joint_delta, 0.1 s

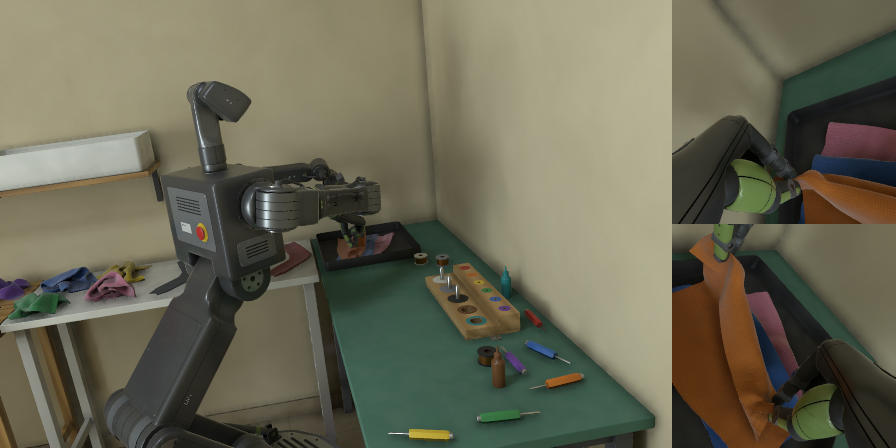R joints 79 -5 -96 73 -138 86 -80, 539 96 52, 4 2 -100, 96 -28 3, 0, tips 15 37 125, 17 51 126, 6 45 63, -10 43 56, -22 42 51. L joints 78 37 -80 70 -116 50 -152, 673 212 105, 7 -5 -100, -98 20 -8, 0, tips 16 -39 125, 19 -52 126, 6 -45 62, -10 -43 56, -22 -42 51. Torso joints 352. Base. Camera -655 -1244 663, 62 73 -29, 74 -67 -12

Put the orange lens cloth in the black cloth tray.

R507509501515501503498500t502524490i503478490m500500500r500500500l501499500 Lt501479492i501519492m500500500r500500500l500500500 B500500500
